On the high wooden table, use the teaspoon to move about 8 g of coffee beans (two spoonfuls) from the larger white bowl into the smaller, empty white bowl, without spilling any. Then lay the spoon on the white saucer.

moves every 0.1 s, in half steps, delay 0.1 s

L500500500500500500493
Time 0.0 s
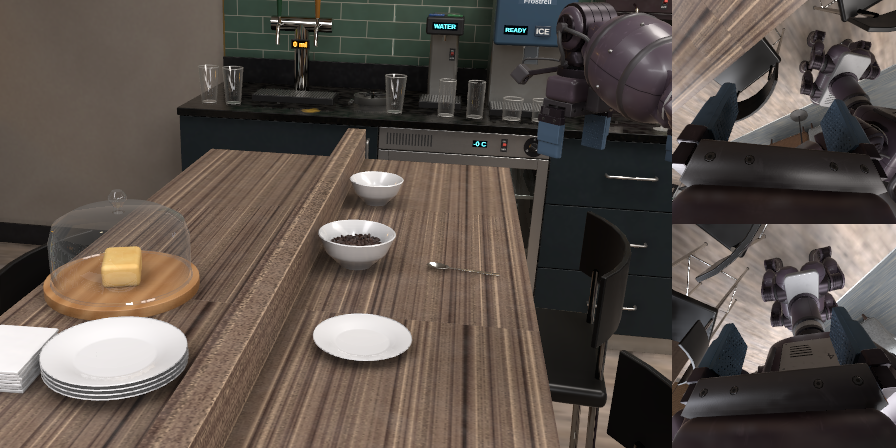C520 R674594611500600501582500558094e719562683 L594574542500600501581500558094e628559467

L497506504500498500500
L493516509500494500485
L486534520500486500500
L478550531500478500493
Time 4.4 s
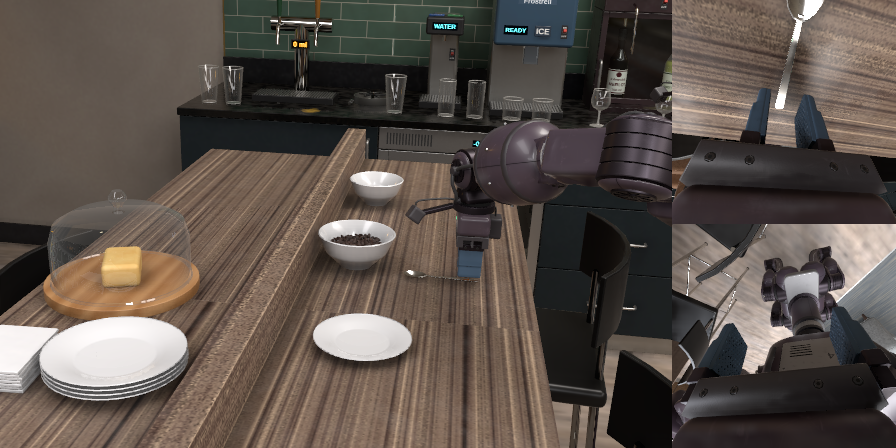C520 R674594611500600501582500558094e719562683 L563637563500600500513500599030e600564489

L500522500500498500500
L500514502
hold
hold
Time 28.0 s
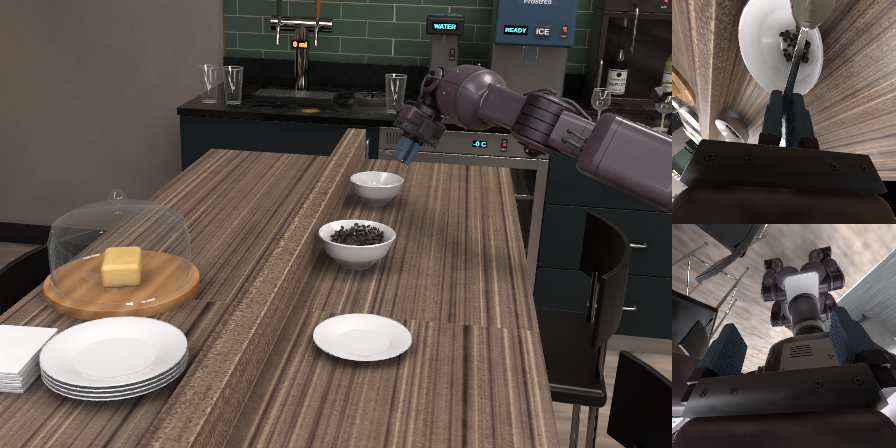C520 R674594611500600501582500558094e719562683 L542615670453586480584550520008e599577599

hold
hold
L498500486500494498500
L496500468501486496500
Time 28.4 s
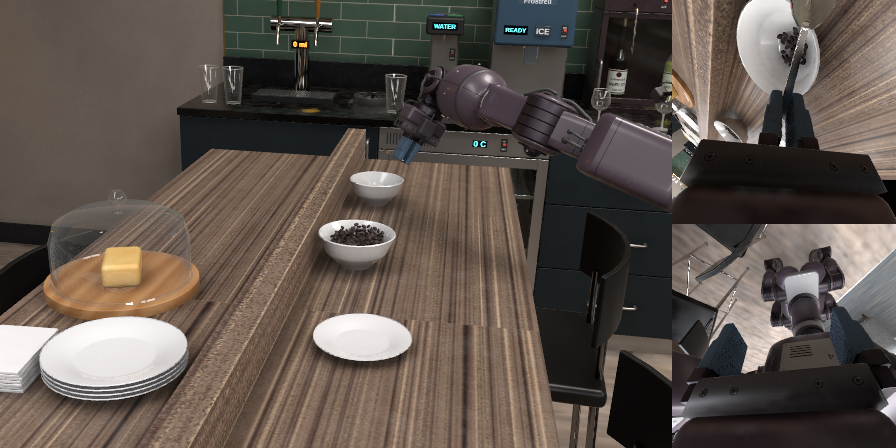C520 R674594611500600501582500558094e719562683 L542615669454586480584550521008e599577599

L494500440503478496500e469476448
L493502416503470494500e458472427
L493502398505462491500e454476413
L492506390505458489500
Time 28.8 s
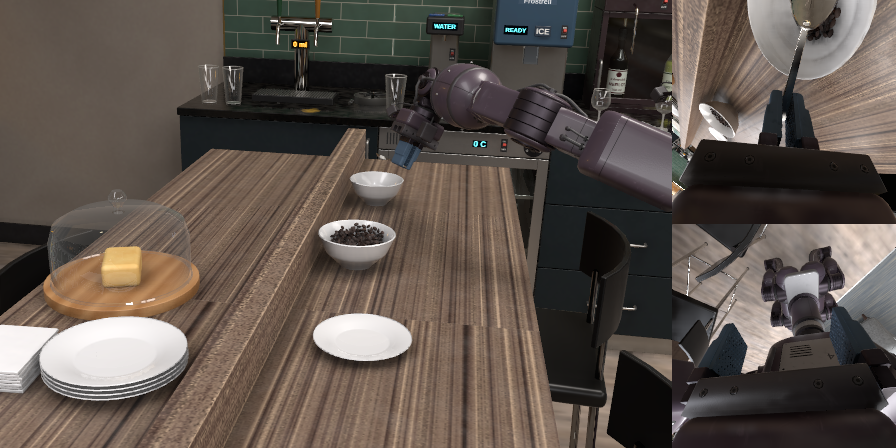C520 R674594611500600501582500558094e719562683 L540615653462589474580545539008e591572584

L491504386505456489500
L493504384507456491500
L491502386507456491500
L491504386507454491500e479492402
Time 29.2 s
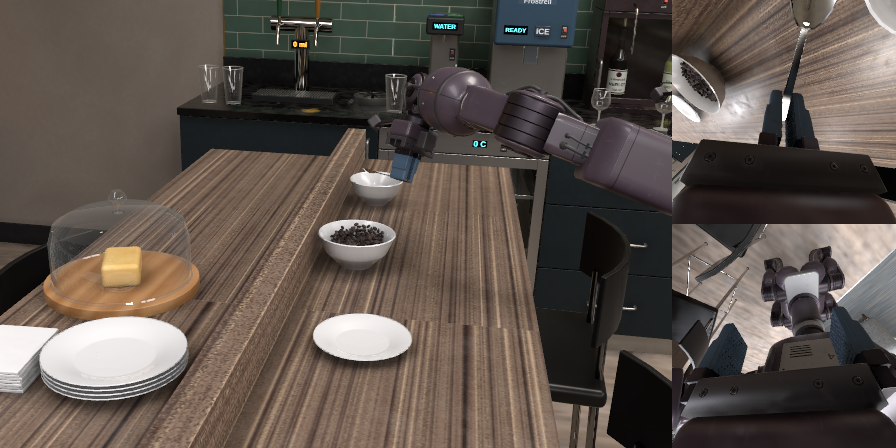C520 R674594611500600501582500558094e720562683 L538615629478592469566538565008e583570563

L491504388507454493500
L491502388509456495500
L491502388509456495500
L492502390509456495500
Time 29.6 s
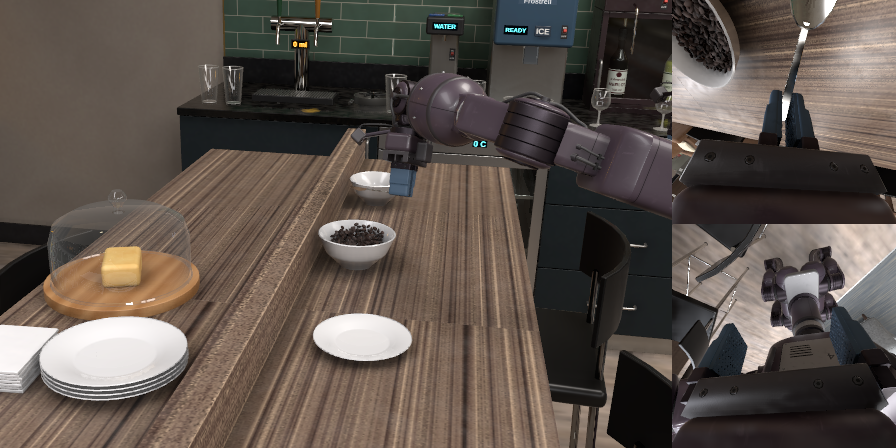C520 R674594611500600501582500558094e720562683 L536616605492595470542531585008e580570542

L492502392509456495500
L490502392510458497500
L490504390510458499500
L490504390510456499500
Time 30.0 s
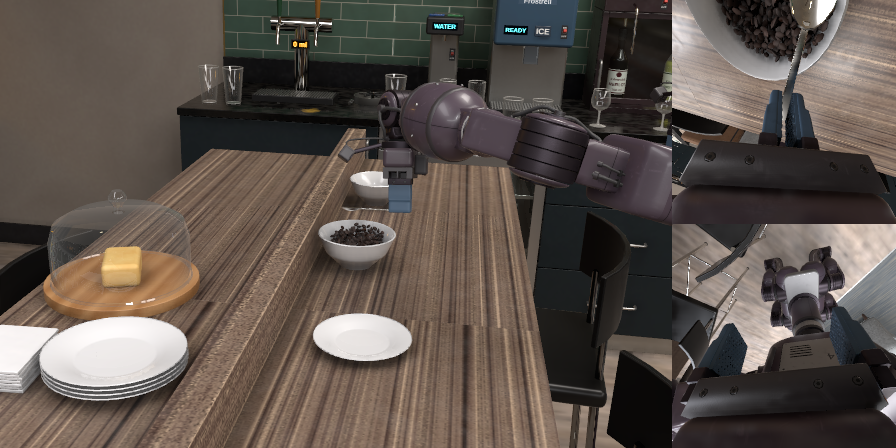C520 R674594611500600501582500558094e720562683 L534617582503597476514523596008e582571521

L490502392512456498500
L490502392512458500500
L488502393510458501500
L488502393508456501500
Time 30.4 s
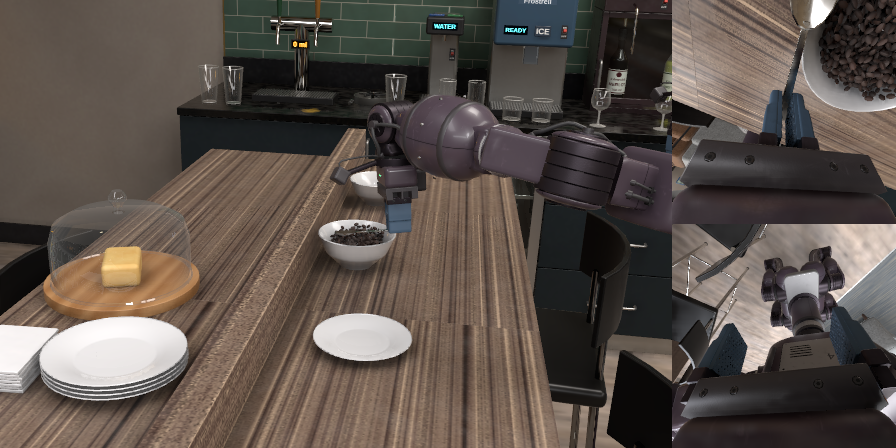C520 R674594611500600501582500558094e720562683 L532617558510599487482515597008e588573502

L488502393508456503500
L488502393509456505500e539512430
L488502393509458505500e540516434
L486504395509458505500
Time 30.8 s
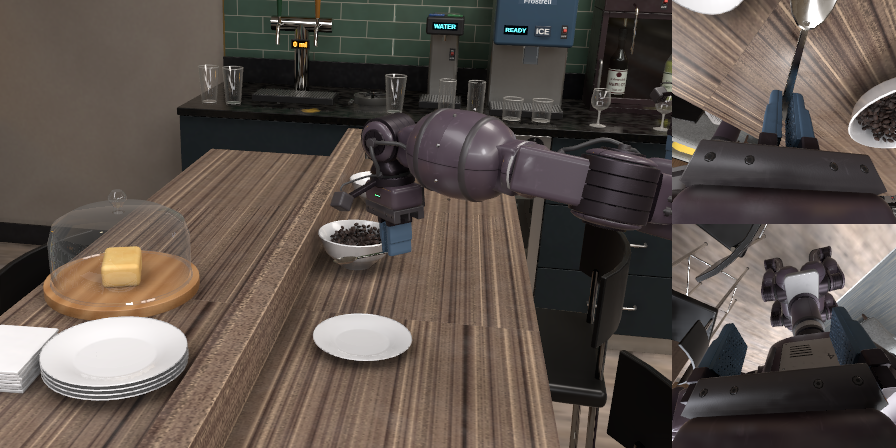C520 R674594611500600501582500558094e720562683 L529617535510599497452508587008e596575487

L487502401509460507500
L488502411507464505500
L492500437504474503500
L495500460503484504500
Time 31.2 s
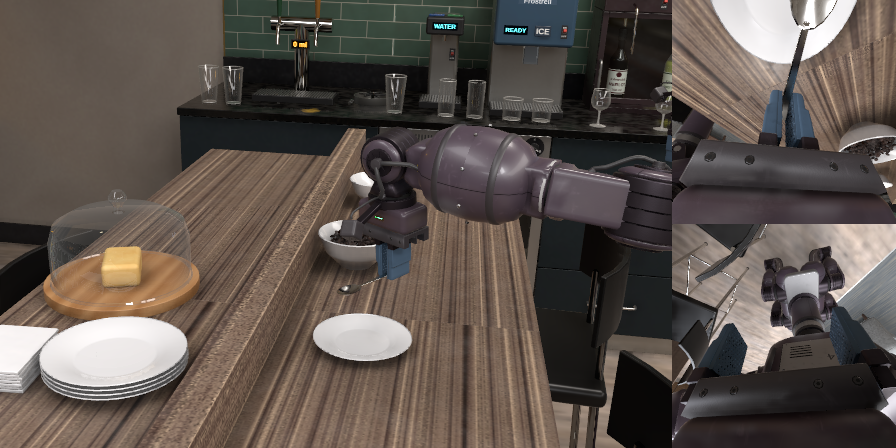C520 R674594611500600501582500558094e720562683 L526618517506600504431501572008e603577479

L498500482
L499500492
hold
hold
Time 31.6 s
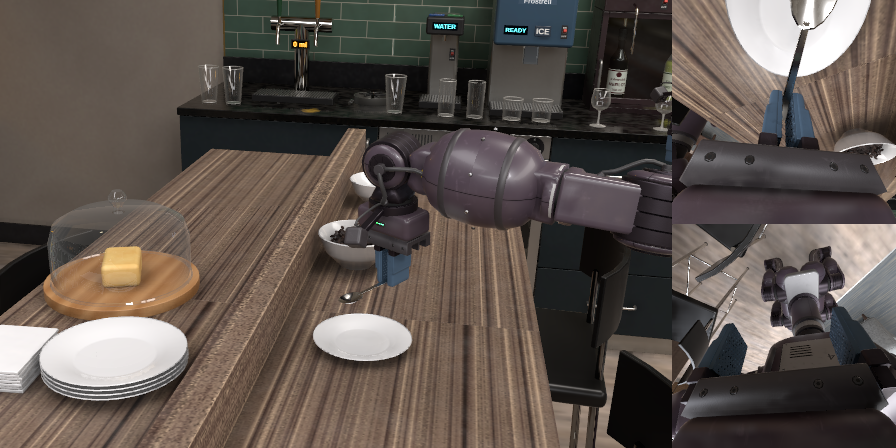C520 R674594611500600501582500558094e720562683 L526618514505600505429500570008e604578477

hold
hold
L498514500
L498532498
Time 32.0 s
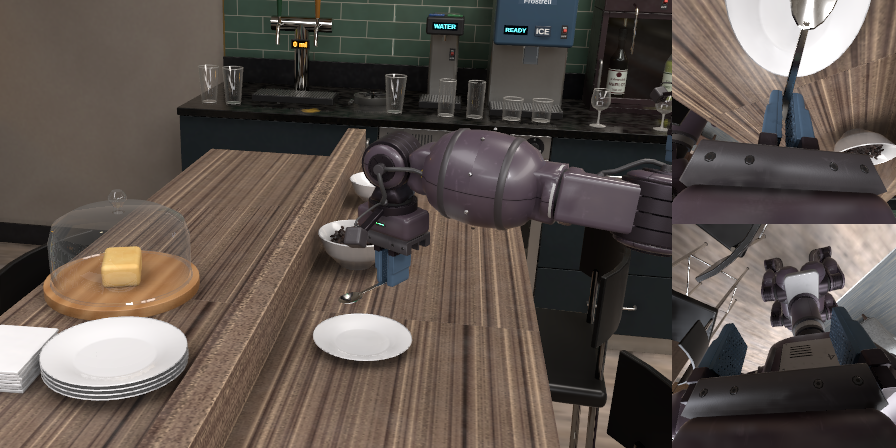C520 R674594611500600501582500558094e720562683 L526619514505600505429500570008e603577478

L496550499
L496560497500498500500
L496556497e496508503
L497542496
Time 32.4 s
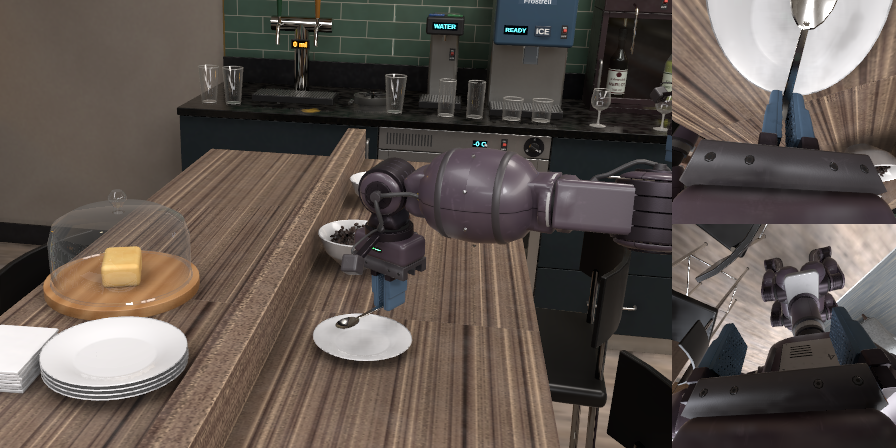C520 R674594611500600501582500558094e719562683 L525630514505600505428500570008e603578478

L498526498
L500514500
L502506500
hold
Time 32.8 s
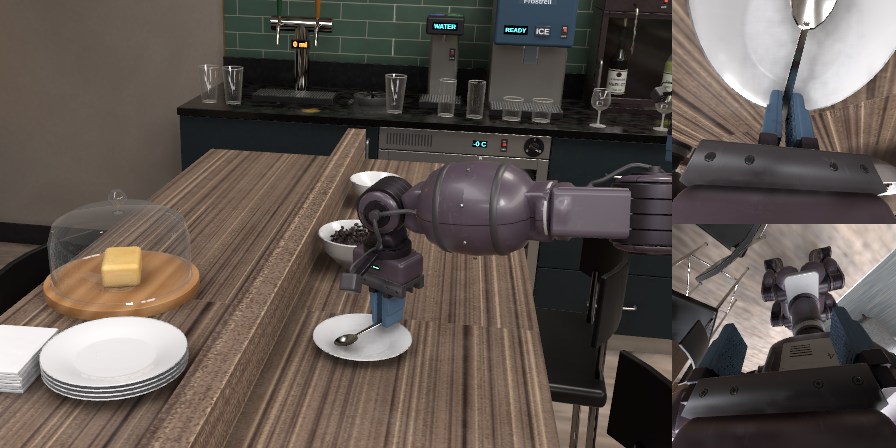C520 R674594611500600501582500558094e719562683 L525634514505600505428500570008e603579478

hold
hold
L500500500502500500515
hold
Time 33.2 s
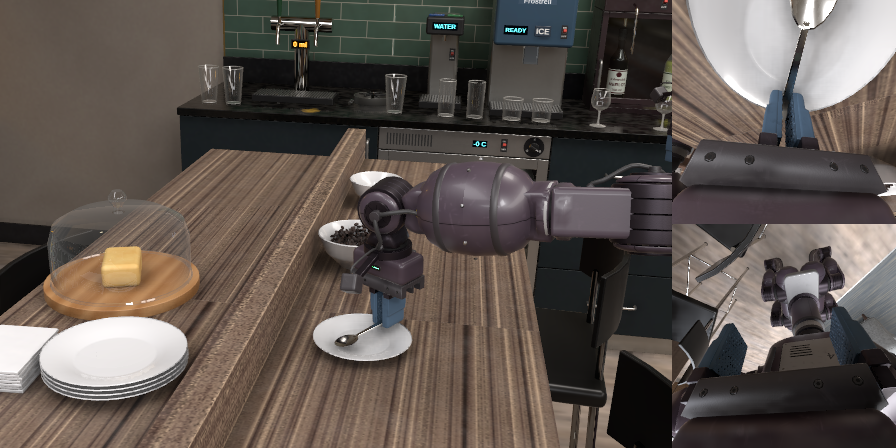C520 R674594611500600501582500558094e719562683 L525634514504600505428500570008e603579478

hold
hold
hold
hold
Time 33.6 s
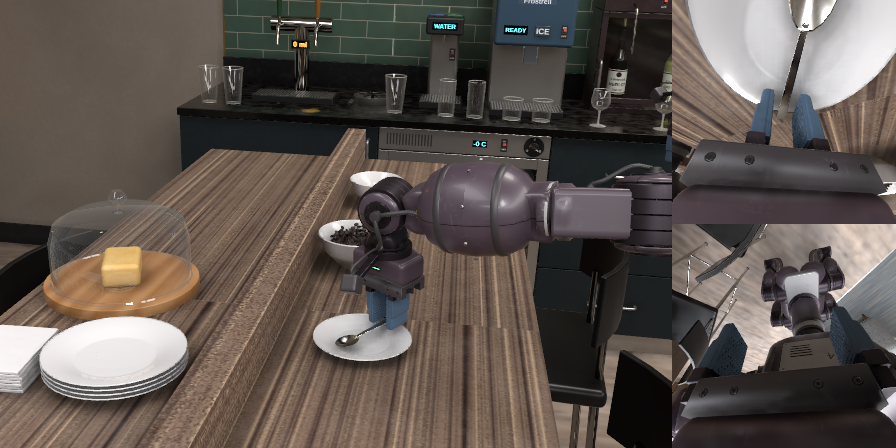C520 R674594611500600501582500558094e719562683 L525634514505600505428500570023e603579478

L500498500500500500520
L500488500
L502472500500500500535
L512448498
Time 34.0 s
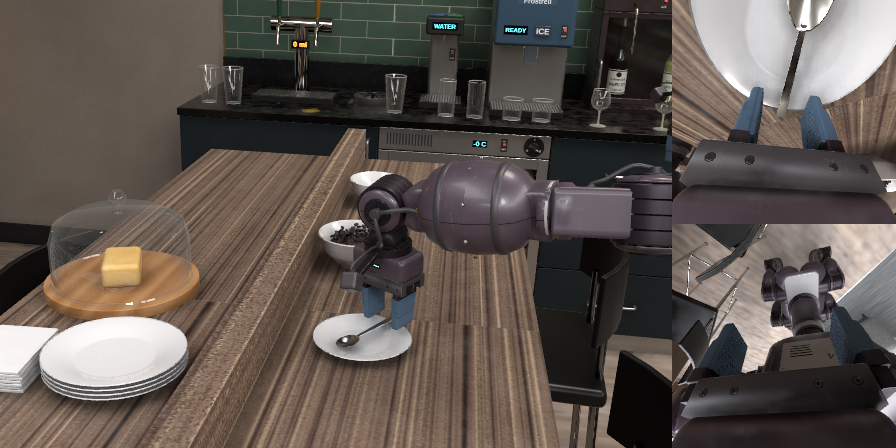C520 R674594611500600501582500558094e719562683 L525631514505600505428500570057e603578478

L522426499500500500537
L534410500e521504477
L540408499e521508477
L534426500
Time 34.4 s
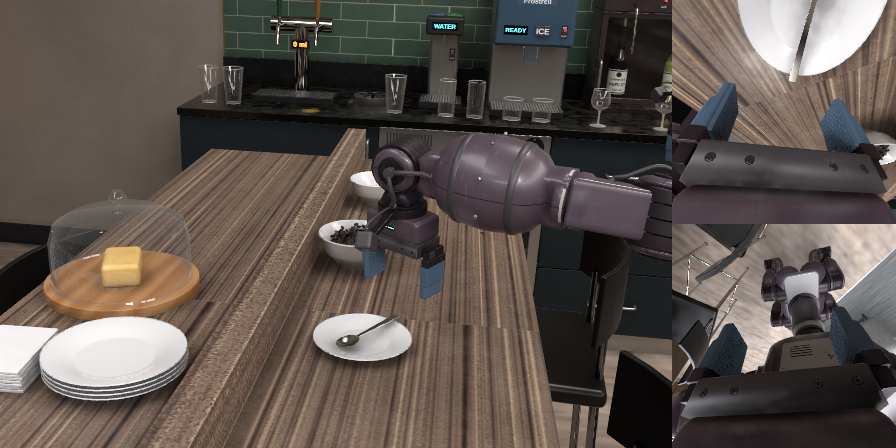C520 R674594611500600501582500558094e719562683 L531614513504600506428499570094e607579473

L524452499498500498500
L512476500
hold
L500500500
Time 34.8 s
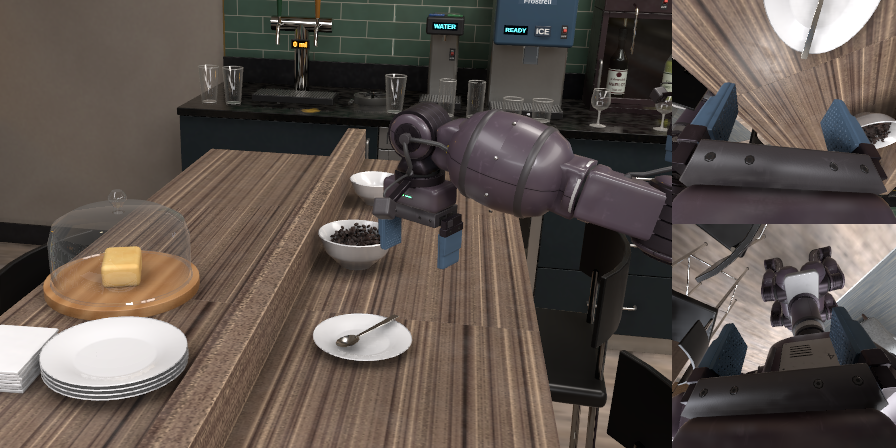C520 R674594611500600501582500558094e719562683 L535607513505600505428500570094e609579472

hold
hold
hold
hold
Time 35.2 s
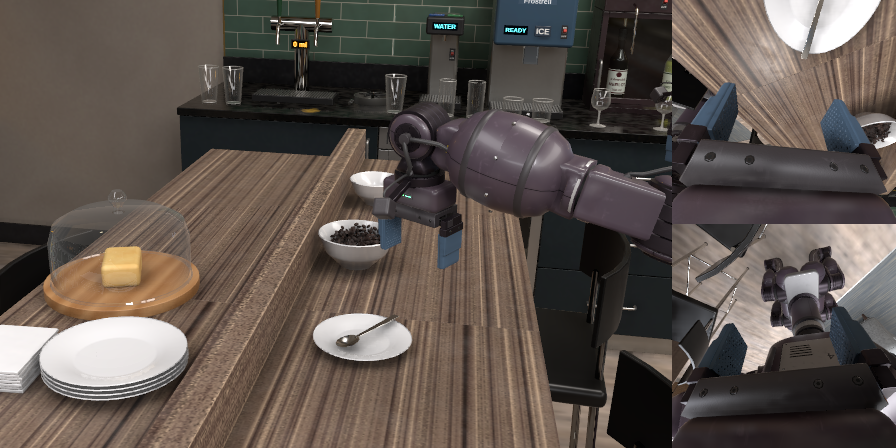C520 R674594611500600501582500558094e719562683 L535607513505600505428500570094e609579472

hold
hold
hold
hold
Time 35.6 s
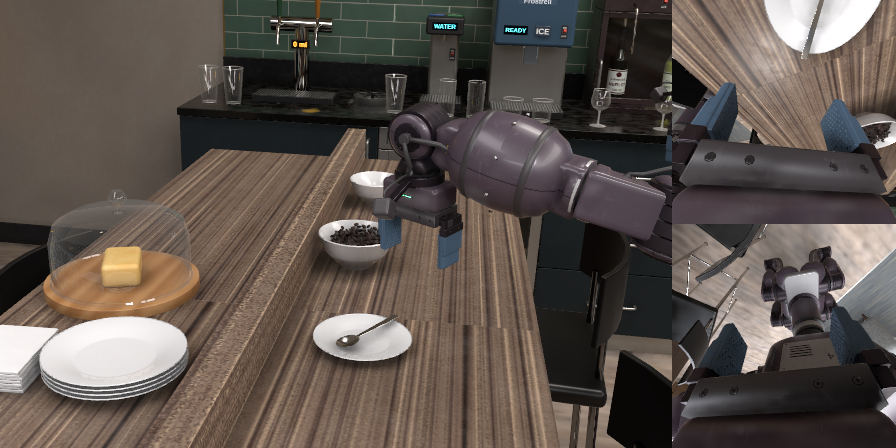C520 R674594611500600501582500558094e719562683 L535607513505600505428500570094e609579472

hold
hold
hold
hold
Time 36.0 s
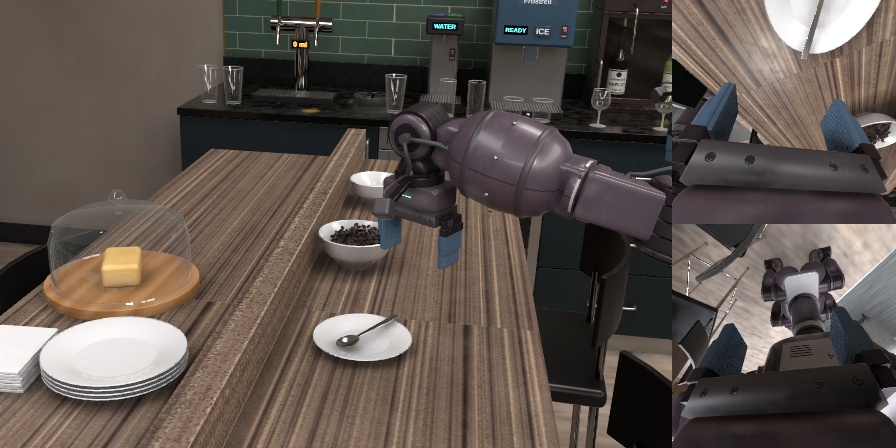C520 R674594611500600501582500558094e719562683 L535607513505600505428500570094e609579472

hold
hold
hold
hold
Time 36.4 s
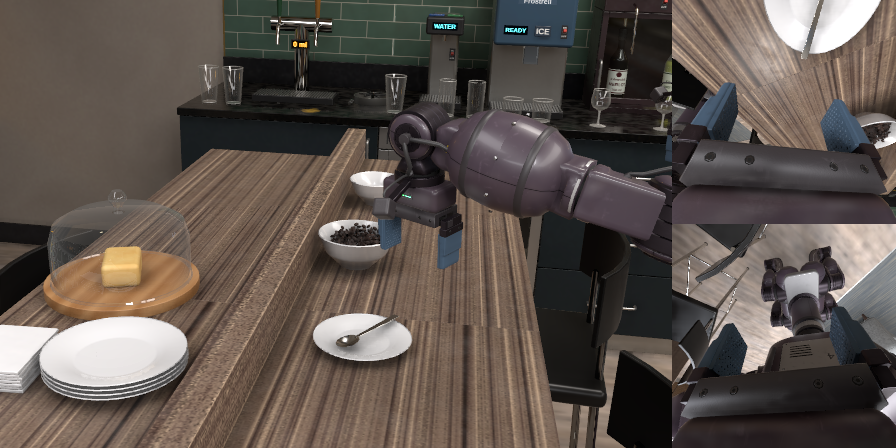C520 R674594611500600501582500558094e719562683 L535607513505600505428500570094e609579472

done
